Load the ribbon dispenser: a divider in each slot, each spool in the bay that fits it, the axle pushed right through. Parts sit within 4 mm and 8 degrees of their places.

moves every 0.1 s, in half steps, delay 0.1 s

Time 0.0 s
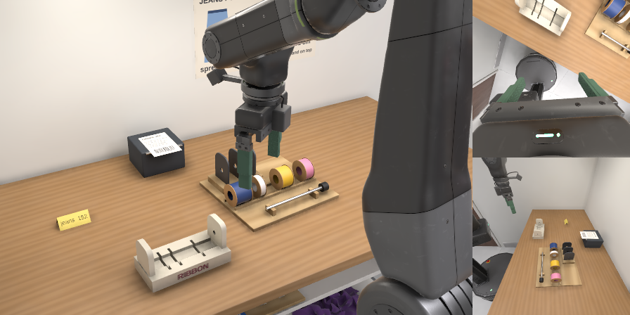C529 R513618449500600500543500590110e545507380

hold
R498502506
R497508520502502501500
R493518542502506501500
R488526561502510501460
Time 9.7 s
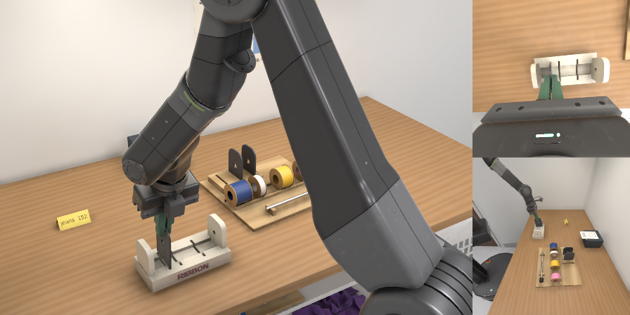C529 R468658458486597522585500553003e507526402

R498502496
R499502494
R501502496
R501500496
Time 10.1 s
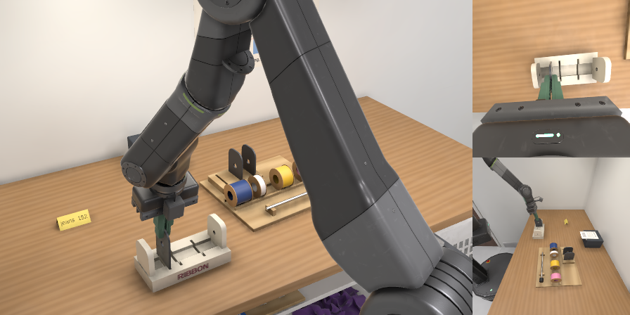C529 R468659458486597522585500553003e507527402

R502502497500500500500
R500508500497500498500
R500512503491500495500
R499516504489500494500
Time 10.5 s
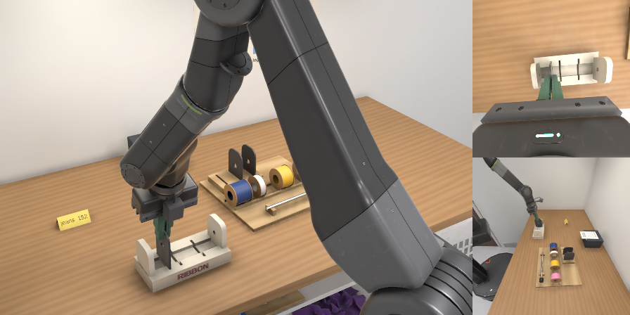C529 R467660458488597520584500554003e506527403

R498518503492498497500
R499516502497498498500
R500510500498500499500
R501504498
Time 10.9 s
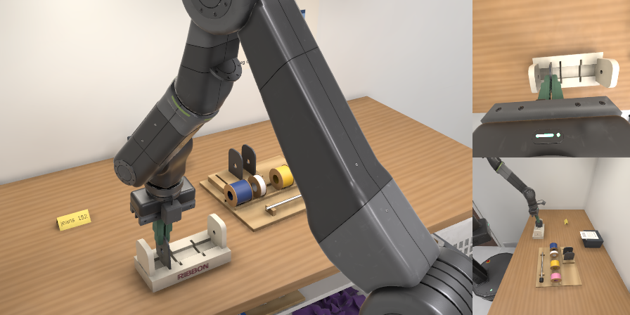C529 R467664459490598515584500554003e503531406

hold
hold
R501500498500500500510
hold
hold
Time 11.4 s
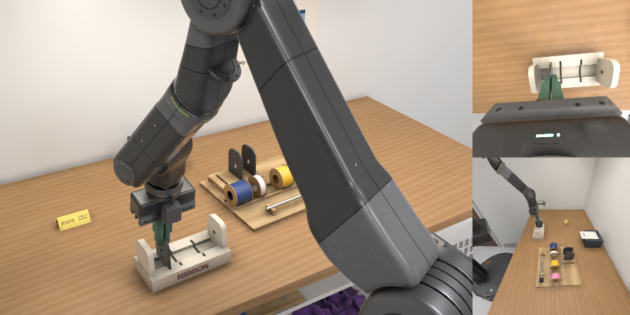C529 R467664459490598515584500554005e503531406

hold
hold
hold
R501486498
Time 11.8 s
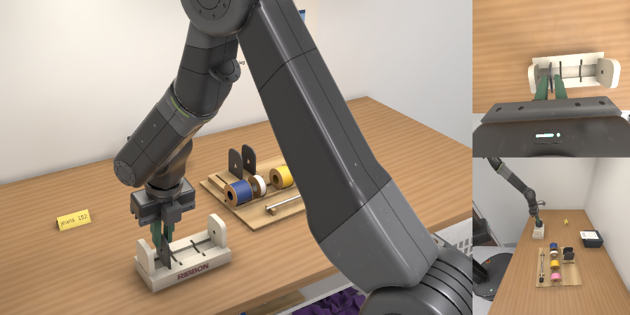C529 R467664459490598515584500554013e503531406

R502470501
R507454510
R513448525500500500511
R524460551
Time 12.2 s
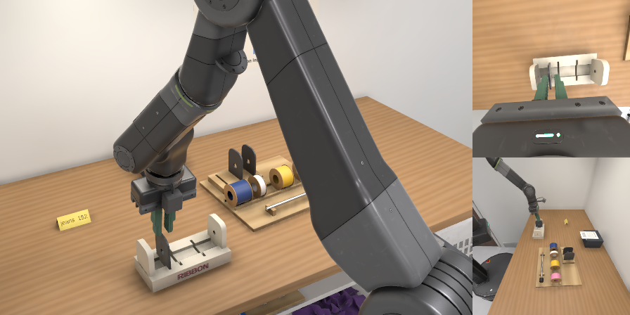C529 R468657461490598515584500554013e506528405

R534478577
R542492590
R543498591
R542500590
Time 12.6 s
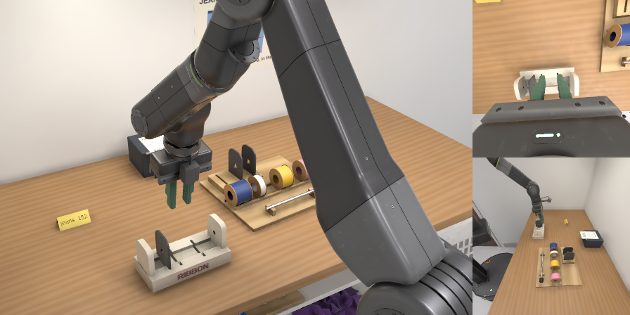C529 R475653478490598514584500554024e511529411

R540500589
R542500590
R542500590501498498500
R542500590
